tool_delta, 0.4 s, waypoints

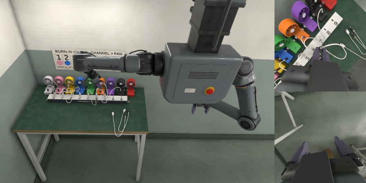R 540 1007 1032, 0 100 0, 100 0 6, 94. L -237 949 1203, 29 93 21, 52 3 -85, 11. Base. Camera 1133, 4 63 77, 100 -7 0

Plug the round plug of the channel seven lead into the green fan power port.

R500500500 L487468490522507451489 B500500500
